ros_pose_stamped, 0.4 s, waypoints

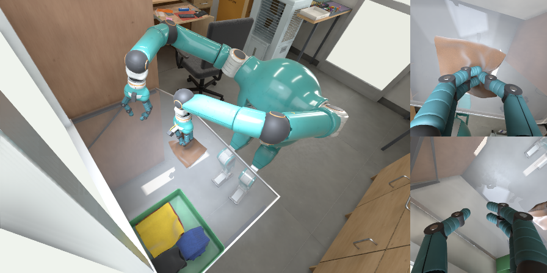R 564 -325 970, 13 -5 -99, -66 74 -13, 29, tips 0 -24 146, 12 22 146, -12 22 147. L 469 -147 893, -1 0 -100, 9 -100 0, 0, tips 0 7 145, 12 -3 145, -12 -4 146. Base. Camera 814 227 1574, -50 -38 -78, -71 69 12
right_pose: {position: {x: 0.5639, y: -0.3254, z: 0.9697}, orientation: {x: -0.356, y: 0.932, z: -0.047, w: 0.052}}
right_gripper: {position: 0.0287}
right_thumb: {thumb_x: 0.0000, thumb_y: -0.0237, thumb_z: 0.1458}
right_index: {index_x: 0.0115, index_y: 0.0223, index_z: 0.1464}
right_middle: {middle_x: -0.0115, middle_y: 0.0219, middle_z: 0.1466}
left_pose: {position: {x: 0.4691, y: -0.1474, z: 0.8932}, orientation: {x: -0.999, y: -0.046, z: 0.004, w: 0.000}}
left_gripper: {position: 0.0000}
left_thumb: {thumb_x: 0.0000, thumb_y: 0.0074, thumb_z: 0.1448}
left_index: {index_x: 0.0115, index_y: -0.0027, index_z: 0.1452}
left_middle: {middle_x: -0.0115, middle_y: -0.0042, middle_z: 0.1461}
base: {forward: 0.0000, left: 0.0000, turn_left: 0.000}

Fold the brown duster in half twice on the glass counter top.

right_pose: {position: {x: 0.5639, y: -0.3253, z: 0.9694}, orientation: {x: -0.356, y: 0.932, z: -0.047, w: 0.052}}
right_gripper: {position: 0.0286}
right_thumb: {thumb_x: 0.0000, thumb_y: -0.0234, thumb_z: 0.1457}
right_index: {index_x: 0.0115, index_y: 0.0229, index_z: 0.1464}
right_middle: {middle_x: -0.0115, middle_y: 0.0218, middle_z: 0.1467}
left_pose: {position: {x: 0.4690, y: -0.1454, z: 0.9007}, orientation: {x: -0.999, y: -0.046, z: 0.005, w: 0.001}}
left_thumb: {thumb_x: 0.0000, thumb_y: -0.0144, thumb_z: 0.1324}
left_index: {index_x: 0.0115, index_y: 0.0113, index_z: 0.1377}
left_middle: {middle_x: -0.0115, middle_y: 0.0130, middle_z: 0.1373}
